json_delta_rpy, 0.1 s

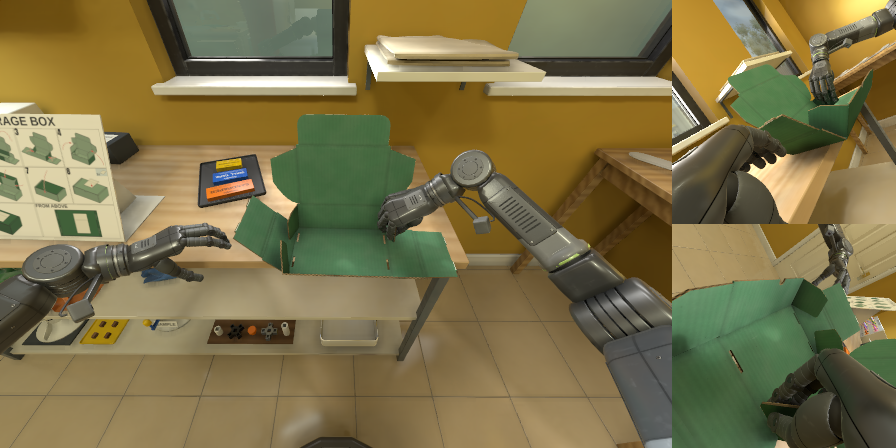R 582 -134 840, 30 15 -94, -27 96 6, 0, tips 17 38 124, 25 50 125, 4 50 125, -13 48 121, -27 48 108. L 489 272 847, 29 -55 -78, -45 64 -62, 83, tips 15 2 124, 21 -96 126, 4 -96 125, -12 -97 122, -27 -95 107. Base. Head 0 35. Camera 158 1 1276, 72 0 -69, 0 -100 0

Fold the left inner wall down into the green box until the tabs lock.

{"left": {"position": {"x": -0.8, "y": 0.4, "z": -0.6}, "rotation": {"roll": 0.1, "pitch": 0.3, "yaw": 0.4}}}
